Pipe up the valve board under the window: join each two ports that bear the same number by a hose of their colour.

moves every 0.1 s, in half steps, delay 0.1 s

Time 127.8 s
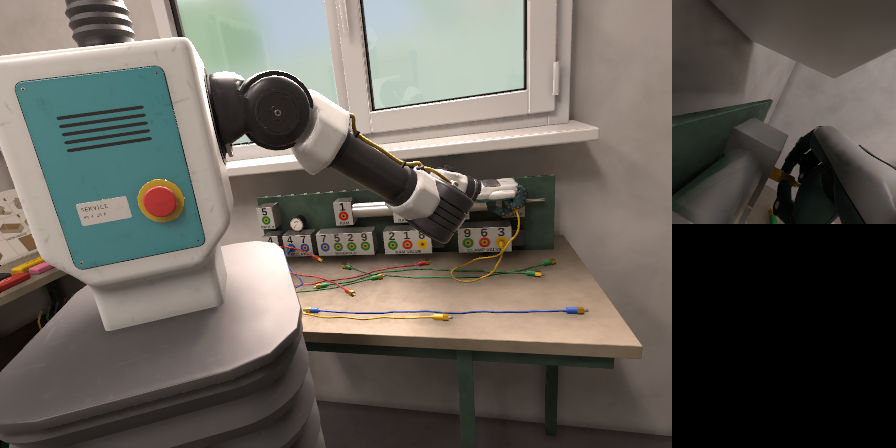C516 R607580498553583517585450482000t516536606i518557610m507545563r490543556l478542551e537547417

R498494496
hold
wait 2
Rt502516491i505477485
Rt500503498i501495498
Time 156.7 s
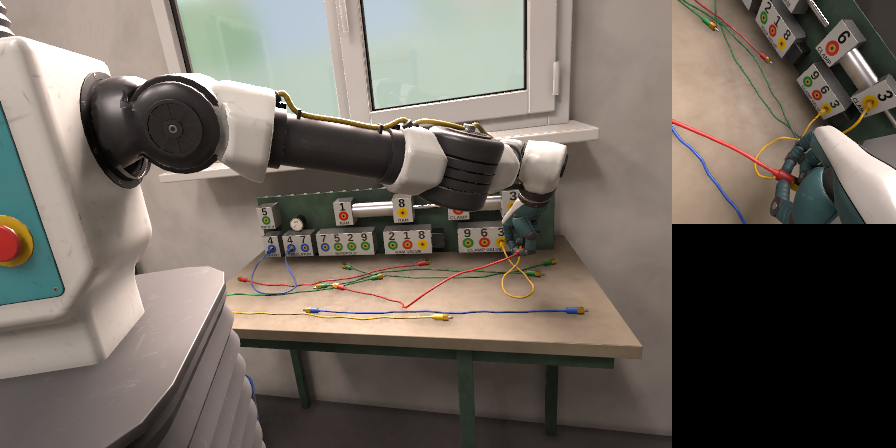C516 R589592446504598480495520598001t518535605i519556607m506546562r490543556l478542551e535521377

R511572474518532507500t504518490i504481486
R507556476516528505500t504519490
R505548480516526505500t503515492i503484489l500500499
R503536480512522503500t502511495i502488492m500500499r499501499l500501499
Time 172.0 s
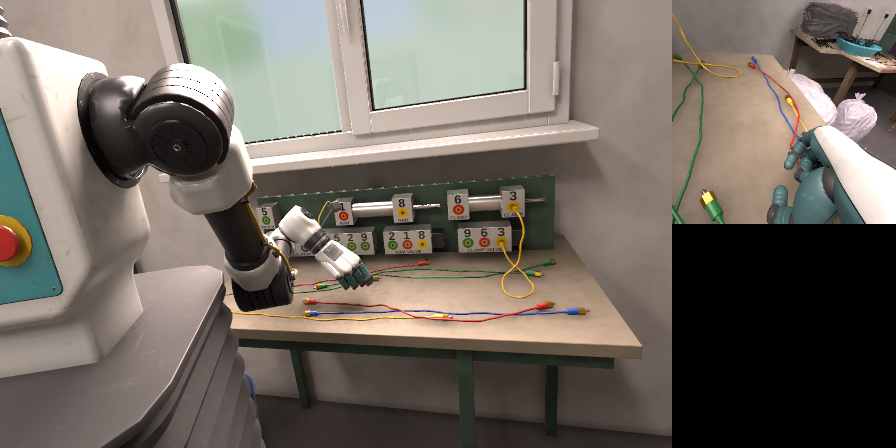C516 R501607476535591524557500418011t518529606i518566608m507544574r490540566l479539559e457566407

B537495499
B538495499
B534496500
R496494494 B525497500
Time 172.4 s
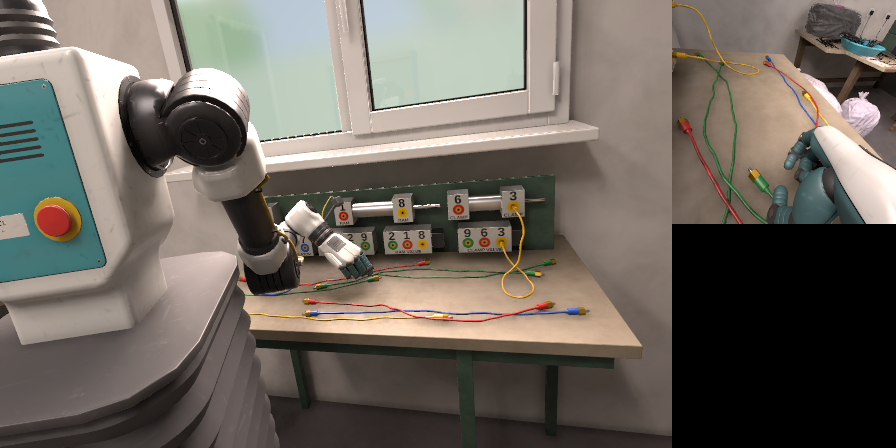C516 R502608491535591523557499418011t518529606i518566608m507544574r490540566l479539559e459566422

B513498500
hold
hold
hold
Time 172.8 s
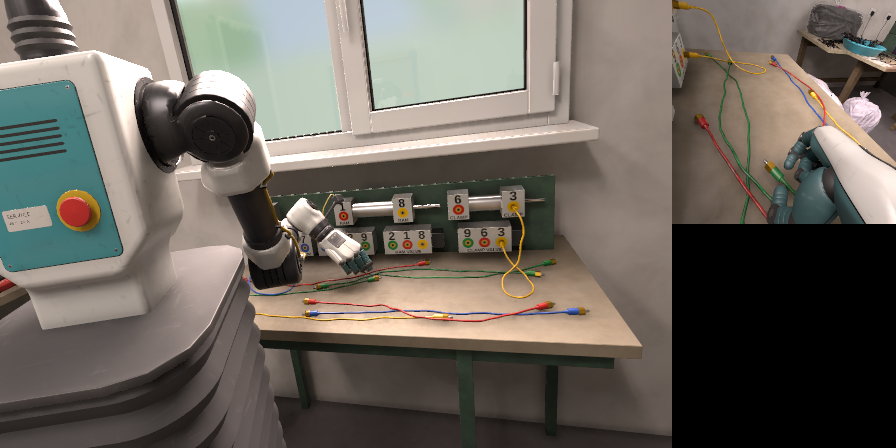C516 R503607497535591523557499418011t518529606i518566608m507544574r490540566l479539559e459567428

hold
hold
hold
hold
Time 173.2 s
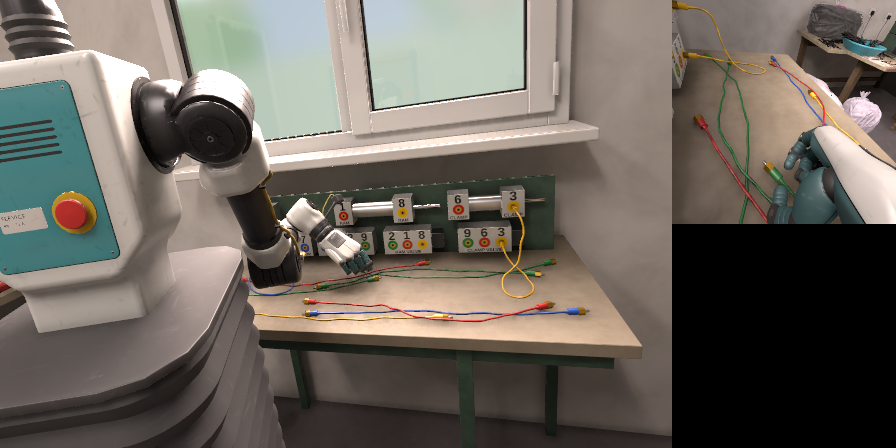C516 R503607497535591523557499418011t518529606i518566608m507544574r490540566l479539559e459566428

hold
hold
hold
R500498498t500499500i500501500
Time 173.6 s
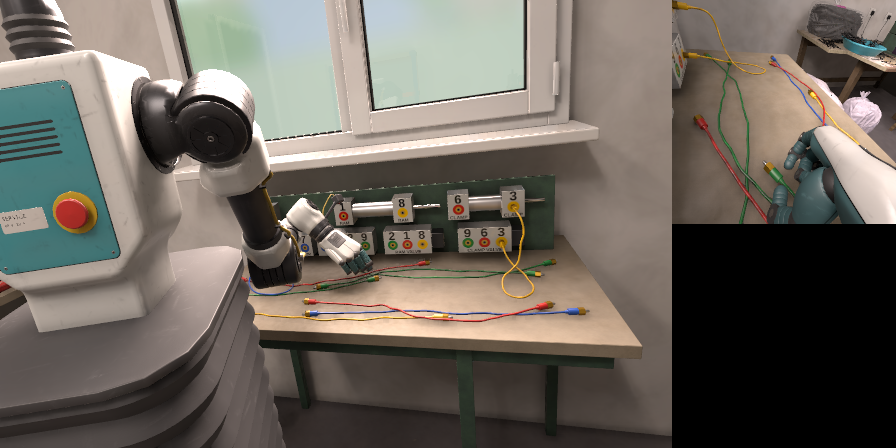C516 R503607497535591523557499418011t518529606i518566608m507544574r490540566l479539559e459566428

R506506496500502500500t499498500
R514514493502504498500
R522524491502506498500
R525532489502508496500
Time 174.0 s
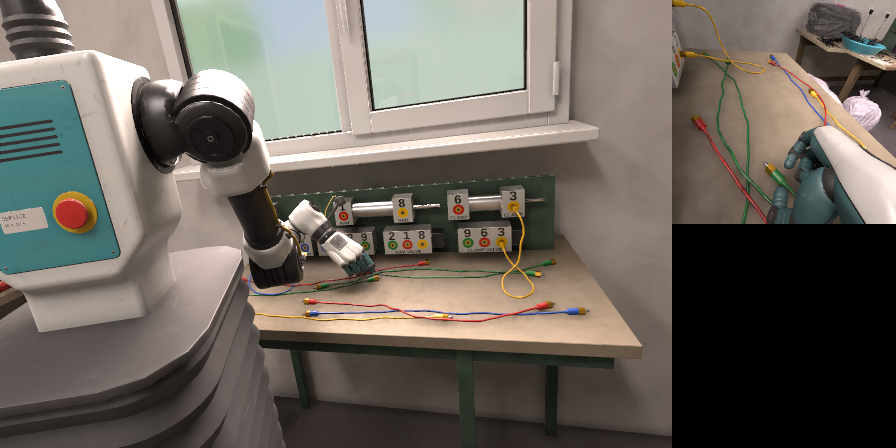C516 R505610496536591523556500417013t517527606i518567608m507544574r490540566l479539559e460566428

R518530493502506498500
R508526494
R502518498
R498512498
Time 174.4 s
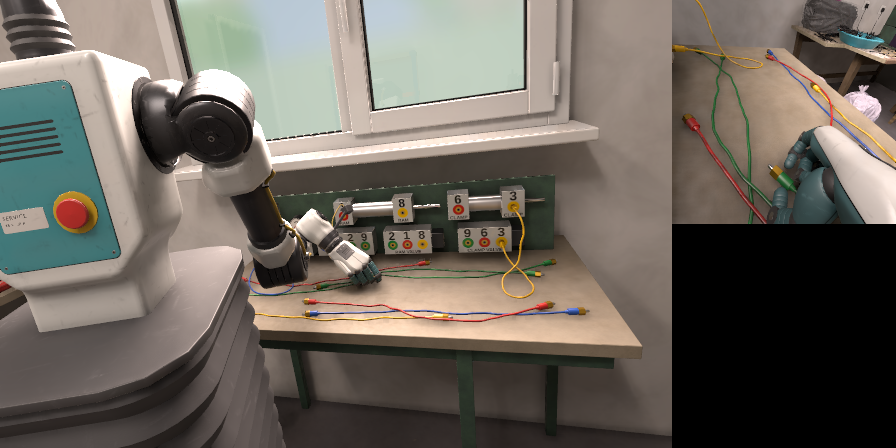C516 R508615495537590523553500415013t517527606i518567608m507544574r490540566l479539559e462566428

R498504500
R498500498
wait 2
Rt500505500i500495500
hold
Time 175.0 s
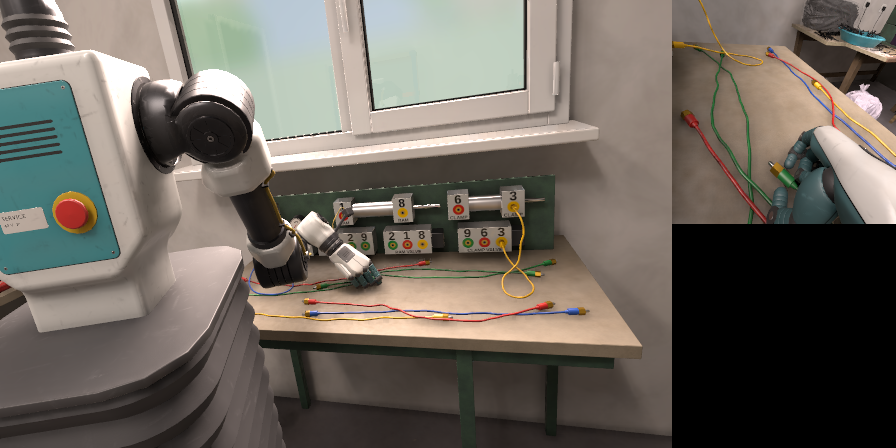C516 R508617495537590523553500415013t517527606i518567608m507544574r490540566l479539559e462566428

Ri500495500
Ri501495500
Ri501495500
Rt500499500i501494500
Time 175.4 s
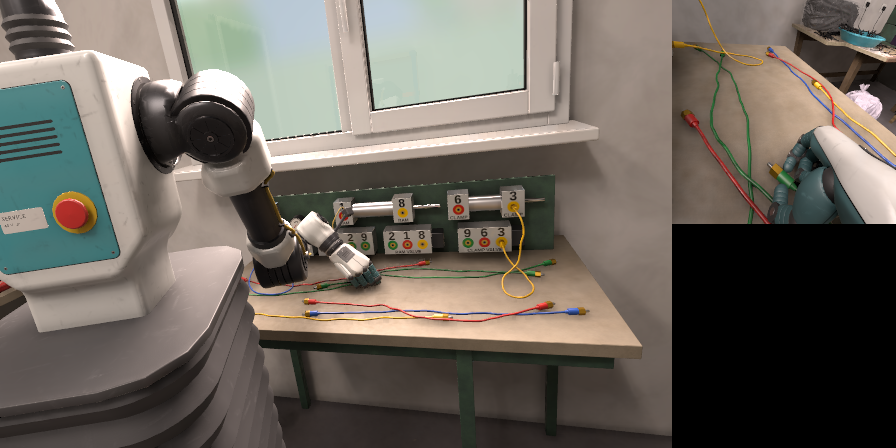C516 R508617495537590523553500415007t518531607i518561608m507544574r490540566l479539559e462566428

Rt500503499i500496498
Rt501513494i502488493m500500497r500500498l500501498
Rt502522489i504482487r500500497l501500497
Rt503523487i505480486m500500497r500500497l501501497
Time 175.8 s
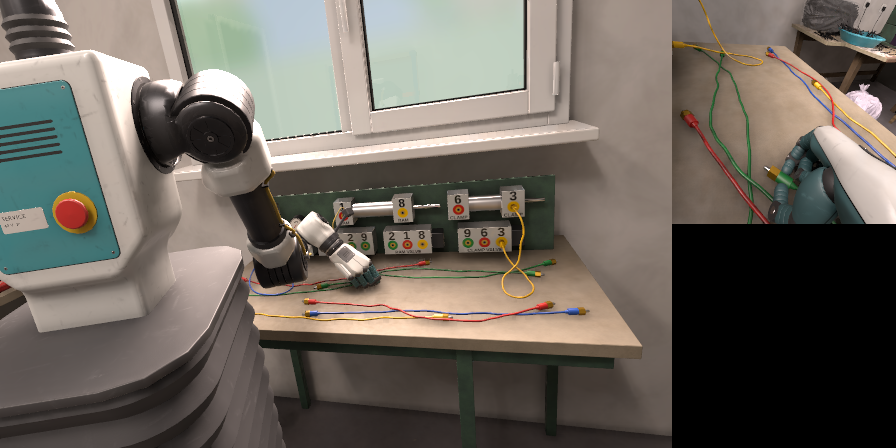C516 R508617495537590523553500415003t518532606i519556608m507544574r490540566l478539559e462566428

Rm500500497r500500497l501501498
Ri505480486m500500497r500500497l501501498
Rt503522487i505479485m500500497r500500497l500500498
Rm500500497r500500497l500500498
